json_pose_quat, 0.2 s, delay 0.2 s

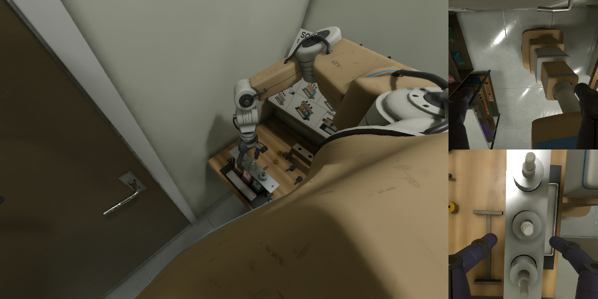R 272 -358 984, -24 1 -97, 0 100 1, 67, tips 0 -42 146, 0 42 147. L 332 230 1364, -18 0 -98, 0 -100 0, 126, tips 0 75 146, 0 -74 147. Base. Head -40 55. Camera 71 -48 1585, 44 -37 -82, -64 -77 0
{"right": {"position": [0.272, -0.358, 0.984], "rotation": [0.120, 0.000, -0.993, -0.003], "gripper": 0.067, "thumb": [0.000, -0.042, 0.146], "index": [0.000, 0.042, 0.147]}, "left": {"position": [0.332, 0.230, 1.364], "rotation": [0.000, -0.996, 0.000, 0.091], "gripper": 0.126, "thumb": [0.000, 0.075, 0.146], "index": [0.000, -0.074, 0.147]}, "base": [0.000, 0.000, 0.000], "head": [-0.697, 0.959]}

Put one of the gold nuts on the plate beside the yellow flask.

{"right": {"position": [0.283, -0.362, 0.991], "index": [0.000, 0.041, 0.146]}, "left": {"position": [0.332, 0.230, 1.363]}}
